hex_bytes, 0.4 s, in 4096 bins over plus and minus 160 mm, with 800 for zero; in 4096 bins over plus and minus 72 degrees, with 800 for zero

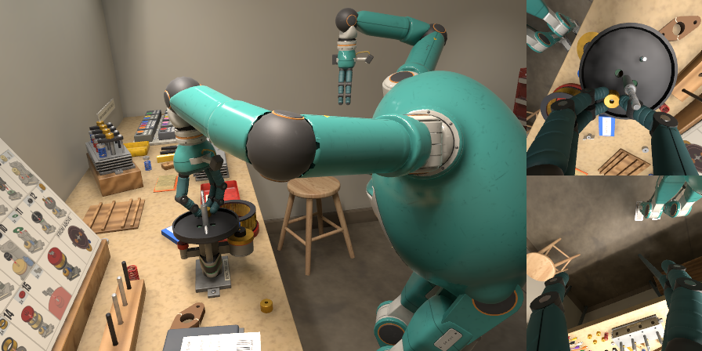R 257 293 1403, 0 100 0, -26 0 -96, 126, tips 0 -75 146, 12 74 147, -12 74 147. L -148 381 791, 3 100 1, -76 3 -65, 13, tips 0 14 145, 12 -16 146, -12 -15 146. Base. Camera 1374, -2 37 93, 100 6 0

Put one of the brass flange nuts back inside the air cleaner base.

8008008008008008000008008008008008008008008008007E67ED8007F0825CB4FFF800800800800800800800800800800800800
